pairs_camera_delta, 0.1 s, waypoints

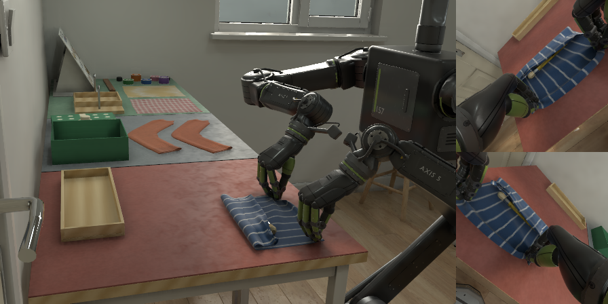R 115 101 1189, -3 95 33, -89 12 -44, 0, tips 14 41 126, 21 47 125, 4 48 126, -12 47 121, -28 49 109. L 173 160 1014, -7 95 32, 99 2 14, 0, tips 15 -39 125, 21 -50 125, 5 -48 126, -12 -47 122, -28 -49 109. Base. Camera 476, 4 -95 -31

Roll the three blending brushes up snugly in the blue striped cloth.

R: position x=+0 y=+2 z=+2 rotation rx=-0.3 ry=-0.2 rz=+0.5 grip=+1 thumb thumb_x=+3 thumb_y=+18 thumb_z=-6 index index_x=+0 index_y=-5 index_z=-2 middle middle_x=+1 middle_y=-6 middle_z=-3 ring ring_x=+0 ring_y=+1 ring_z=+1 little little_x=+0 little_y=+0 little_z=+0 | L: position x=+1 y=+3 z=+2 rotation rx=+0.2 ry=+0.1 rz=-0.3 thumb thumb_x=+2 thumb_y=-17 thumb_z=-6 index index_x=-1 index_y=+9 index_z=-4 middle middle_x=+0 middle_y=+5 middle_z=-2 ring ring_x=+0 ring_y=-1 ring_z=+0 little little_x=+0 little_y=-1 little_z=+0 | base forward=+0 left=-1 turn_left=+0.0
